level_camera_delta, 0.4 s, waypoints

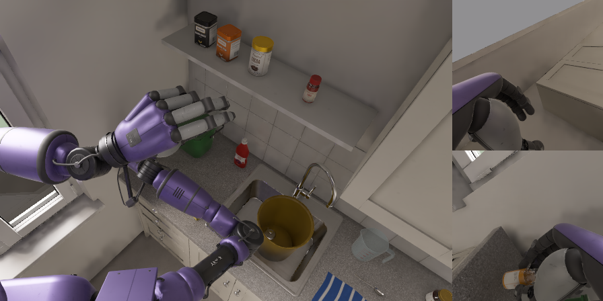R -289 1281 867, 23 89 39, -78 -7 62, 33, tips 26 52 217, 42 111 220, 10 111 218, -18 75 98, -39 73 89. L 19 536 527, 83 9 54, -33 88 36, 66, tips 26 -36 218, 41 -128 220, 11 -128 219, -17 -70 115, -38 -68 104. Camera 2292, 6 78 62, 100 -8 0

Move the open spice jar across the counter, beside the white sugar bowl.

R488527475497500499485t503520495i498487496m500494497r500501499l501500500 L500500500500500500501t500500500i501500499m500500500r500500500l500500500
